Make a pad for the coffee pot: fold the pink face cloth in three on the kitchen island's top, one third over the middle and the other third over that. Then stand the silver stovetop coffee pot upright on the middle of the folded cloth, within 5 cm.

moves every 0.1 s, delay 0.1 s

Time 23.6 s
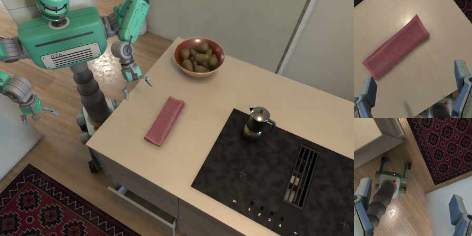C556 R344739417500600500406500467116e270663446 L453735447524591466418500443116e468649540

B494519421
B494518424
B494517430
B495515437
B496513446
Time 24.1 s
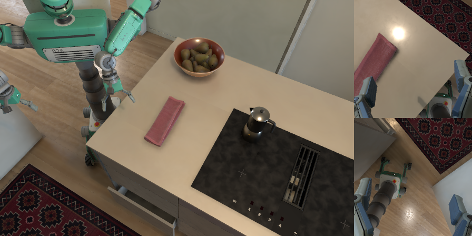C556 R318739430500600500400500494116e255663478 L431735429514591460405500468116e471649514

B496510456
B497507468
B498504481
hold
hold
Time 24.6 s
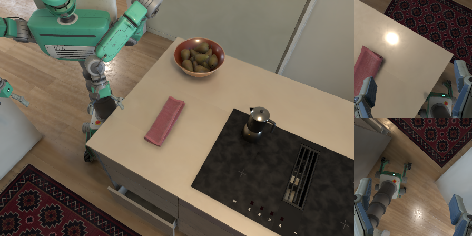C556 R308739437500600500400500506116e250663496 L420735422509591459402500480116e469649500

hold
hold
hold
L513499501499497498500
L526501501497493496500
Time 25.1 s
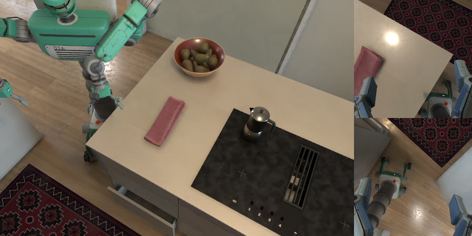C556 R308739437500600501400500506116e250663496 L420735422509591459402500479116e469649500

L537502501496490495500e503497508
L543502501495489494500e504498508
L550503500494487493500e503497508
L553503501494486493500e500497507
L554503501494486493500e499497505
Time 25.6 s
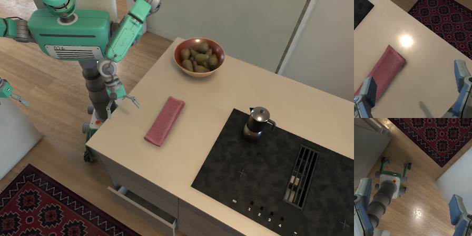C556 R308739437500600501400500506116e250663496 L442737422526585455408507460116e471648505

L554503501494486492500e499499502
L554504501494485492500e498500498
L554504501494485492500e498502495
L554503500494485492500e499503493
L554503501494486492500e500505490
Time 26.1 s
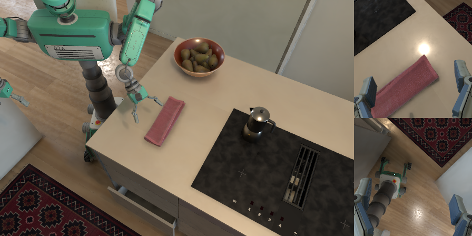C556 R308739437500600501400500506116e250663496 L471740421548576456423512437116e472647508

L554504501494486492500e501506488
L554504501494485491500e502508485
L554504501494485492500e504510483
L553504501494485492500e505512482
L554504501494486492500e506514481
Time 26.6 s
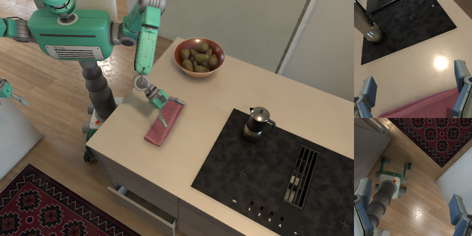C556 R308739437500600500400500506116e250663496 L499743420568563463444513418116e474650503

L553505501494486492500e507517480
L553505501494486492500e508518479
L553505502494485492500e508521478
L553505502494485492500e509523478
L552506502494486492500e510526477
